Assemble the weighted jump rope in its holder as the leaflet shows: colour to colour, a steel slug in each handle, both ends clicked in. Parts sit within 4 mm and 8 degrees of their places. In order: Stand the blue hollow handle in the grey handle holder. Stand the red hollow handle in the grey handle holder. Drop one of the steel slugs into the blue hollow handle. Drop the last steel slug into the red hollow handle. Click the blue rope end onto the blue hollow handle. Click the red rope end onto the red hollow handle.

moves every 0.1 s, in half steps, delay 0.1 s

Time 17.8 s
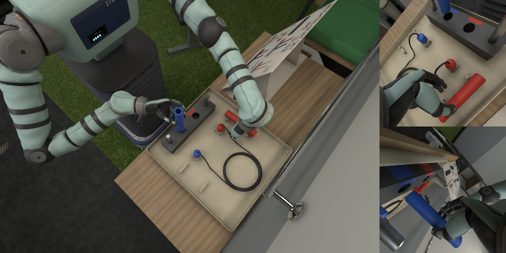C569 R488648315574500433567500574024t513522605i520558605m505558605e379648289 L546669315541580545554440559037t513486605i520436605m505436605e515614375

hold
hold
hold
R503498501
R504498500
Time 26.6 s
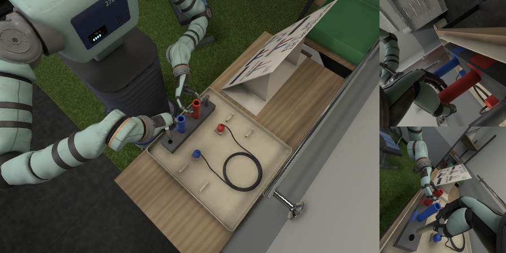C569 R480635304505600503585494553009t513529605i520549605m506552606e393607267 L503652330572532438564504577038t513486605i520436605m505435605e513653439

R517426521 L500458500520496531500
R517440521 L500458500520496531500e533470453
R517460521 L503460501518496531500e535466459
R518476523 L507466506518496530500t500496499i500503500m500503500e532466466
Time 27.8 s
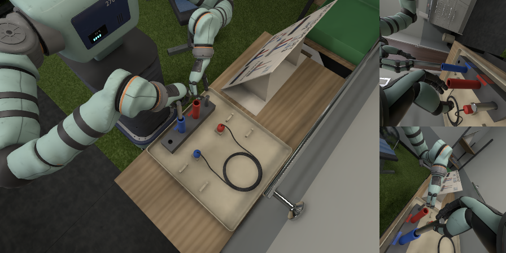C569 R490620314505600503585494553009t513529605i520549605m506552606e407599268 L511642338532591472552508585023t513478604i520443605m505441605e531633432

L516516513518496531500t500503500i500498500m500500501
L512522510518496530500t500504501
L509526507517496528500i500499500
L508526505516496526500
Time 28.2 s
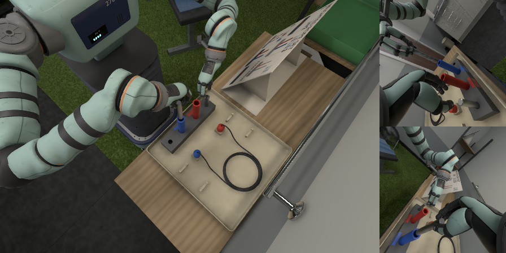C569 R490620314505600503585494553009t513529605i520549605m506552606e407599268 L514647341510599486547508588024t513479604i520442605m505442606e532632433

L506518504513498518500m500500499
L501510502509498512500
L498504501
hold
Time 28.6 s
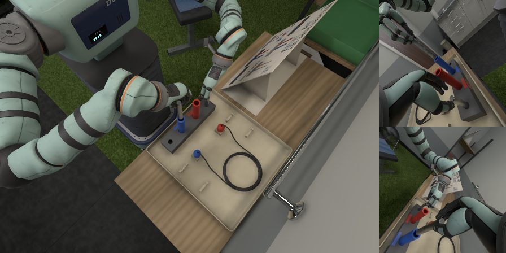C569 R490620314505600503585494553009t513529605i520549605m506552606e407599268 L514651341498600495545506589025t513479605i520442605m505442605e532631433

hold
hold
R498498501 L499504503
R497500499t500509497i499496499 L498512501
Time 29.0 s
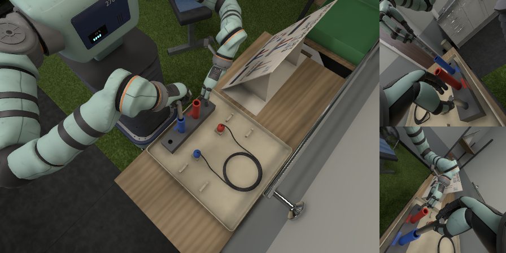C569 R490620314505600503585494553009t513529605i520549605m506552606e407599268 L514652341497600495545506589025t513479605i520442605m505442605e532632433

R497502499 L498518501
R498502501 L498524501
R499504503 L498520501
R499504503 L498512501
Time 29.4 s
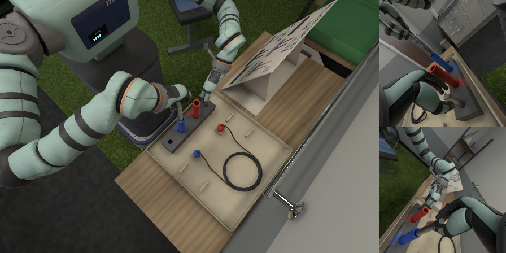C569 R490621314505600503585494553009t513529604i520550606m506552606e407599268 L514657341497600495545506589025t513479605i520442605m505442605e530634433

R498504501
R498504501
R498506501
R498506501
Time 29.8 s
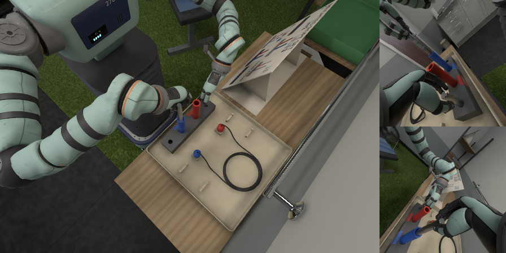C569 R490623314505600503585494553009t513529604i520550606m506552606e406601268 L514658341497600495545506589025t513479605i520442605m505442605e530635433

Re503514503 L498498501
hold
hold
hold
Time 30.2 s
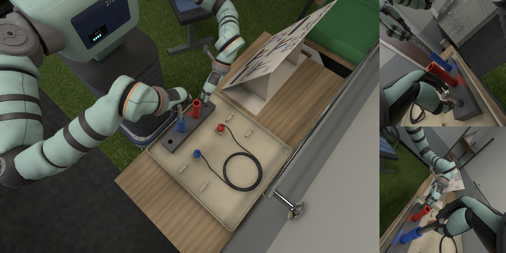C569 R490624314505600503585494553009t513529604i520550606m506552606e406603268 L514658341497600495545506589025t513479605i520442605m505442605e530635433

R497504503 L498496501t500494499i500504500m500504500
R498514505 Lt500494499
R497526503 Lt500495500i500504500m500504500
R497536503 Lt500497500i500504500m500504500
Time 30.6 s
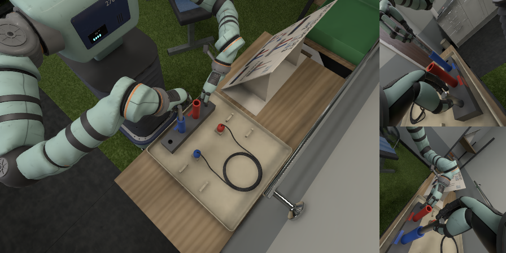C569 R490628314505600503585494553009t513529604i520550606m506552606e406605269 L514658341497600495545506589016t513474604i520446605m505446605e530635433

R497544503 Lt500497500i500504500m500504500
R497548503i500496499m499494498 Lt500496500i500504500m500504500
R499546503 Lt500501500i500505500m500502500
R498542501t500507498i500497499m499496498 Lt499500500i500502500m501500500
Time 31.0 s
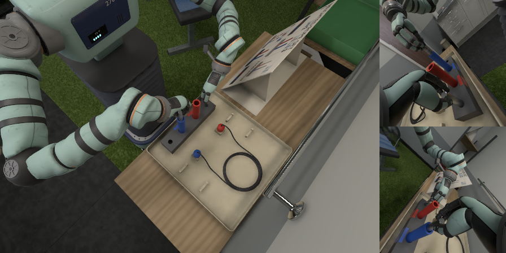C569 R490637315505600503585494553009t513529604i521550606m505552606e405610269 L514658341497600495545506589011t513473605i520449605m505449605e530635433

R498530501t500502499i499499499m500499499 Lt500495498m500502499
R498516501t500499500i499501500m501501500 Lt501491498i499501499m500503499
Rt500499500i499502500m501502500 Lt501493498m500502499
Rt500498500i500502500m501502500 L498494501m500503499
